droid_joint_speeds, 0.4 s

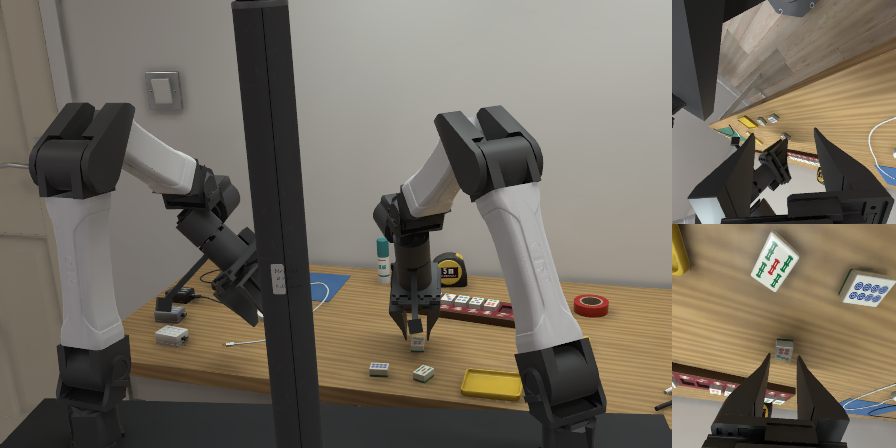R joints 30 30 101 27 102 28, 441 -98 31, 42 0 -91, 1 100 0, 34. L joints 13 6 119 41 51 -24, 329 142 113, 5 -66 -75, 68 57 -46, 75. Camera -769 -184 634, 94 16 -31, 15 -99 -6

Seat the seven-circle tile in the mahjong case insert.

[0.00, 0.04, 0.02, -0.07, 0.00, 0.00, 0.86, 0.00, 0.00, 0.00, 0.00, 0.00, 0.00, 0.00]
